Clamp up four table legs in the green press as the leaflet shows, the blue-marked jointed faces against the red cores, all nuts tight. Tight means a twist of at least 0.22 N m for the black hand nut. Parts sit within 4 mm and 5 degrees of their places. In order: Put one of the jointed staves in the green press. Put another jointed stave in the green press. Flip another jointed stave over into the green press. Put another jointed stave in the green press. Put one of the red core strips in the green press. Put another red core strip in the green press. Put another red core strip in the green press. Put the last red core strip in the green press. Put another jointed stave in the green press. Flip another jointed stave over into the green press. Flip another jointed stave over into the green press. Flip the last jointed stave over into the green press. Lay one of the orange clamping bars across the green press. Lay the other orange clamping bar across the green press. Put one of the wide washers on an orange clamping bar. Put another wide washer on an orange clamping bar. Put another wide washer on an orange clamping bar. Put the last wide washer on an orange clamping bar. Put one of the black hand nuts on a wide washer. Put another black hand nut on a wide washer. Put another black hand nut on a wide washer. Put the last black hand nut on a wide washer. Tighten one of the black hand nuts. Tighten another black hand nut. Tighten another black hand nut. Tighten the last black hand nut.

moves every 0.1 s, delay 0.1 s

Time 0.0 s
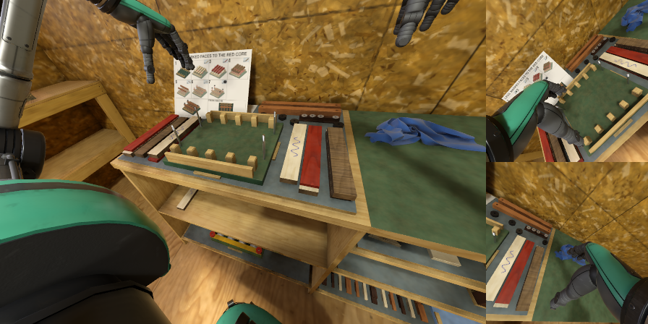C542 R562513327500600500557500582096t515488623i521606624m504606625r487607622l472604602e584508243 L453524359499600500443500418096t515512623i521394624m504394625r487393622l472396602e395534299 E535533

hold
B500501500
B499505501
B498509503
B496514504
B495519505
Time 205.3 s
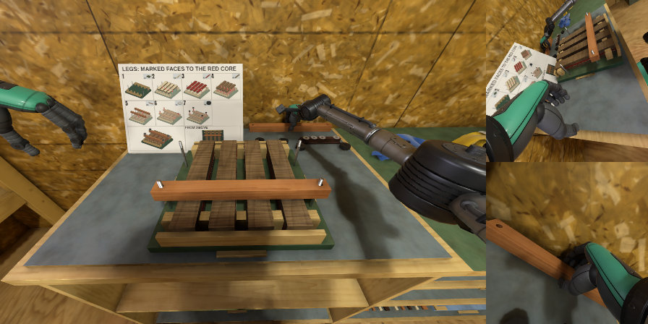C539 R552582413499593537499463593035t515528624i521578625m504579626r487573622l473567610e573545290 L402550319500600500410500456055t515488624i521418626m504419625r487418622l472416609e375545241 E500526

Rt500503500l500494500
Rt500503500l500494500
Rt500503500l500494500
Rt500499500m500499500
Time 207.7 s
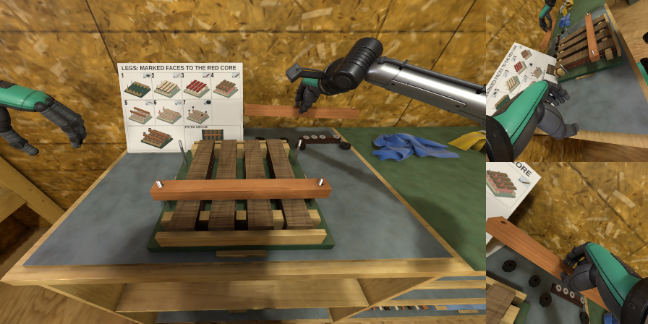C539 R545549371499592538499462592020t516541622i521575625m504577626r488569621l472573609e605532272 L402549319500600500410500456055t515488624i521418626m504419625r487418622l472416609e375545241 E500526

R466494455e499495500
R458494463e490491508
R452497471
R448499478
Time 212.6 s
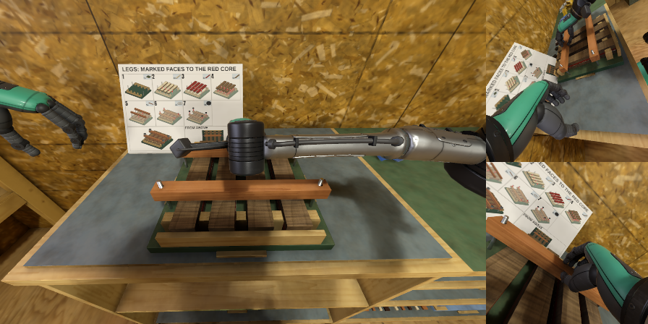C539 R497565341501589546496454589020t516541622i521575625m504577626r488568621l472573609e583532286 L402550319500600500410500456055t515488624i521418626m504419625r487418622l472416609e375545241 E500526

hold
R500499500t502523489i499482495m500488496
Rt501508497i500494499m500496499
Rt500499500i500501500m500501500r500501500
Rt500499500i500502500m500502500r500502500l500502500
Rt500499500i500502500m500502500r500503500l500503500
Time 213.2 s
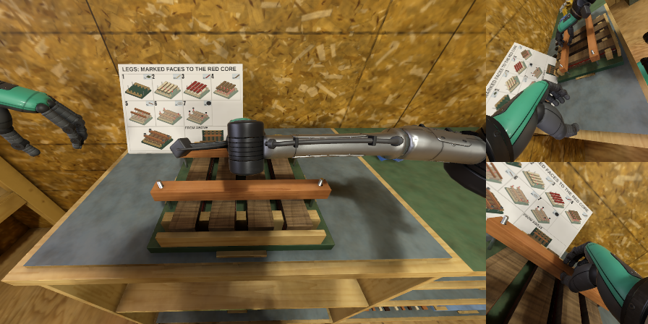C539 R497565341501589546496454588023t516539622i521576626m504578626r488569621l472573609e583532286 L402550319500600500410500456055t515488624i521418626m504419625r487418622l472416609e375545241 E500526

Rt500498500i500503500m500503500r500503500l500503500
Rt500492501i500505500m500505500r500505500l500505500
Rt500484502i500503500m500502500l500503500
Rt500485502i500499500m500499500l500501500
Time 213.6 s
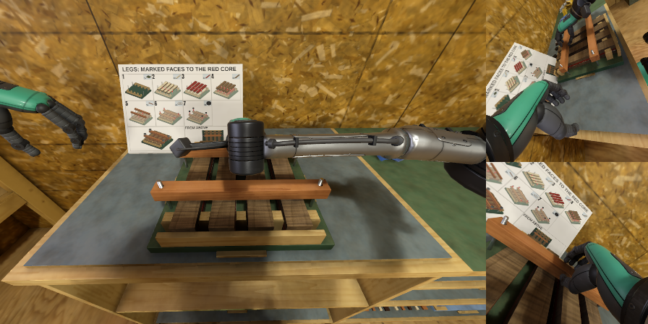C539 R497564341501589547496454588032t516534623i521580625m504582626r488574621l472578609e583532286 L402550319500600500410500456055t515488624i521418626m504419625r487418622l472416609e375545241 E500526

Rt499489501i500497500m500496500r500501501l500499500
R500499499i500496500m500496499
R500494499t500497500i500496500m500496500
R500486500m500496500
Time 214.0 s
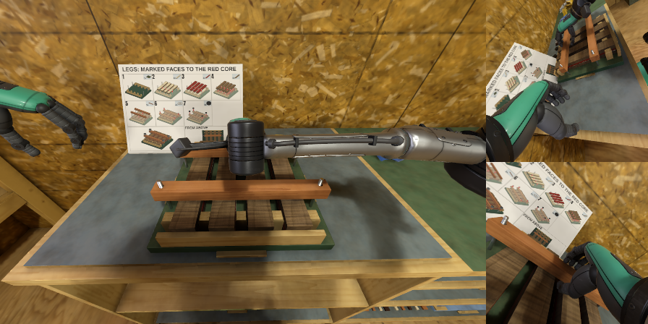C539 R497564340501589546496454588042t515520625i521577626m504578625r488575622l472578609e583532286 L402550319500600500410500456055t515488624i521418626m504419625r487418622l472416609e375545241 E500526

R500478500i500499500
R500474500
R500475500e500486498
R500480500e500488498
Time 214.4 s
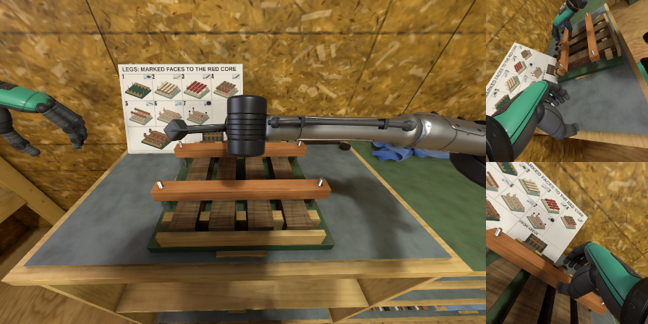C539 R497555341501589547496454588041t515519625i521575626m504575626r488575622l472578609e583529286 L402550319500600500410500456055t515488624i521418626m504419625r487418622l472416609e375545241 E500526

R500489500
hold
hold
hold
hold
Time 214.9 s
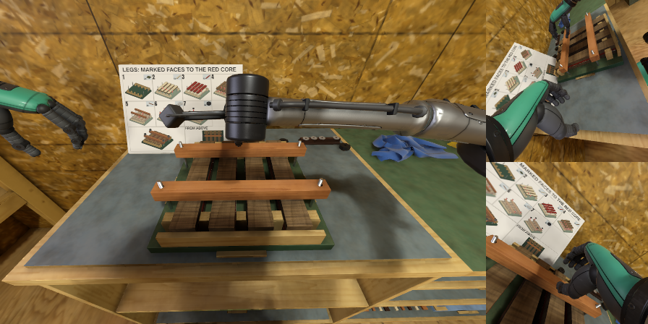C539 R497552341501589547496454588041t515519625i521575626m504575626r488575622l472578609e583526286 L402550319500600500410500456055t515488624i521418626m504419625r487418622l472416609e375545241 E500526

Rt500496501i500505501m500496498r500499499
Rt500487501i498515501m500482487r500486494l501493500
Rt500477500i496523500m501471467r501470477l505474491
Rt500475498i495522498m502477459r502469458l506464473
Rt500482497i496515497m502489467r504483456l505472456
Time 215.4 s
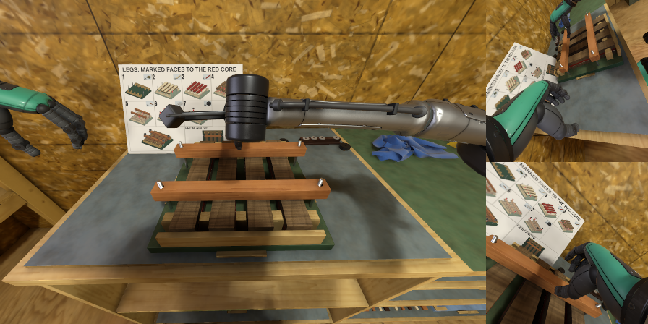C539 R497552341501589547496454588051t515506626i519591627m505554609r486558612l474566607e583526286 L402550319500600500410500456055t515488624i521418626m504419625r487418622l472416609e375545241 E500526

Rm501497486r502496473l503489464
Rm500499494r500499492l501500481
Rm500500496r500500495l501501494
Rm500501497
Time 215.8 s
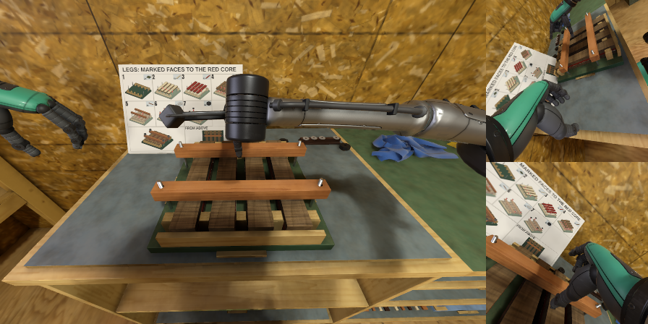C539 R497552341501589547496454588070t515488623i515604624m506543577r491540570l478539562e583526286 L402550319500600500410500456055t515488624i521418626m504419625r487418622l472416609e375545241 E500526

Rr500500498l500500499
Rr500500499
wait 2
R511500503499500500500t500506502i500498501
R523500506497500500500t500512501i500493501
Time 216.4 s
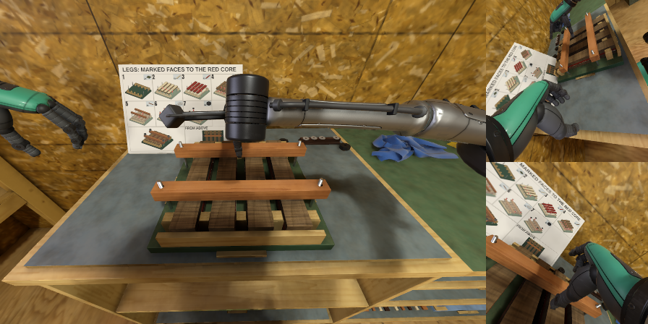C539 R497552341501589547496454588071t515488623i515604624m506544574r490540566l479539560e583526286 L402550319500600500410500456055t515488624i521418626m504419625r487418622l472416609e375545241 E500526

R538500511495500501500t500515500i500488501
R547500514494500501500t500511497i500487497
R553501515494500500500t500509493i500488491e538503476
R554501515494499500500t500511486i500488484e535502474
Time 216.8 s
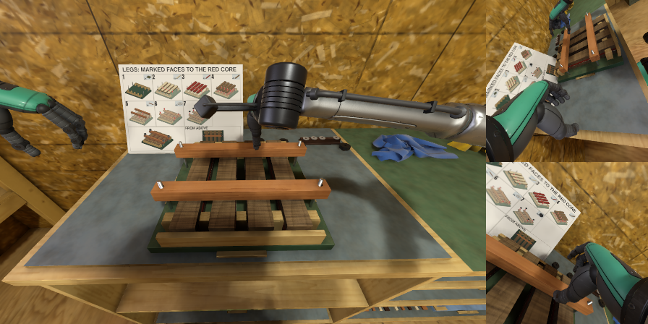C539 R510552345500591541496459591049t515504623i515591625m506544574r490540566l479539560e594529280 L402550319500600500410500456055t515488624i521418626m504419625r487418622l472416609e375545241 E500526

R554501516493499500500t501510486i501489486e533503473
R554501517493500501500t501510490i501490492
R554503519493500501500t500504497i500500501
R551505523492500500500t501513496i502490497m500500498r500500498l500500498
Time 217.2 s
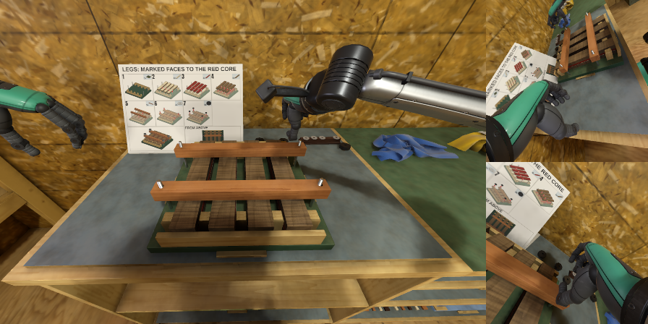C539 R535553352500595532495468595026t516518608i516574608m506544574r490540566l479539560e610531268 L402550319500600500410500456055t515488624i521418626m504419625r487418622l472416609e375545241 E500526

R546509530491500500500t501504499i501496499m500499500r499500500l501500500
R540513537491500500500i500500499m500500501l500500501
R532518543491499500500t500497500i500498500m500500501r500500501l500500501e488502514
R524521547490499500500t500507498i501489496m500500498r500500498l500501498e477501524
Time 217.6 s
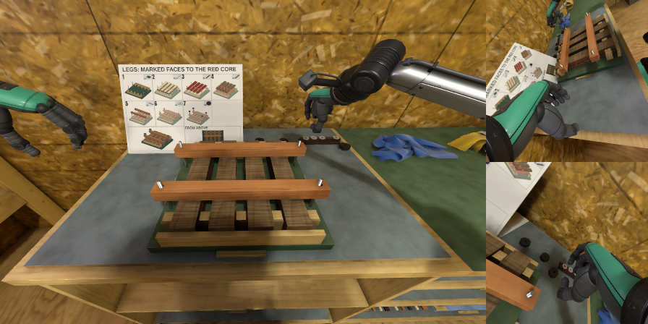C539 R552556363500598521495479598018t517524606i517570607m506543574r490540566l479539560e610532267 L402550319500600500410500456055t515488624i521418626m504419625r487418622l472416609e375545241 E500526

R518524549490500500500t500501500i500498500m500500499r501500500l500500499e468502530
R513526548491500500500t500499501i499504502m500500501r500500501
R510532540493500500500i499507502l500500501
R507536530495500500500
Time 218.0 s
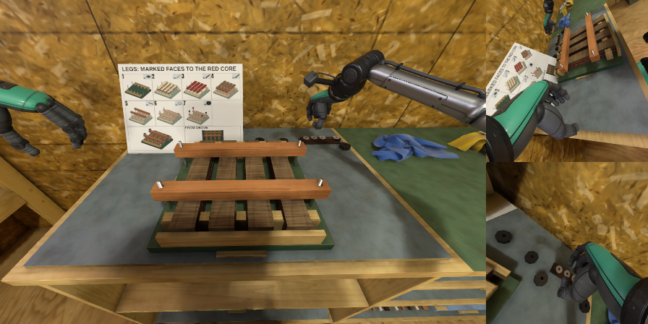C539 R561566381499600506494494600015t517525606i517567607m506543573r490540566l478539559e598533278 L402550319500600500410500456055t515488624i521418626m504419625r487418622l472416609e375545241 E500526

R504532517
R500523507
R499512501
hold
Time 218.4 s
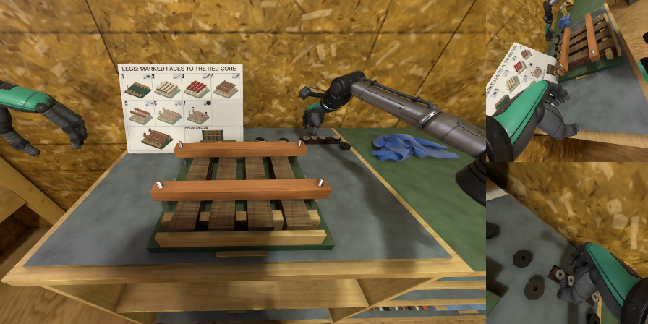C539 R563579389499600501494499600018t517524607i517571608m506543575r490540566l478539559e590538284 L402550319500600500410500456055t515488624i521418626m504419625r487418622l472416609e375545241 E500526

R500500500500500500500
R499500500
hold
hold
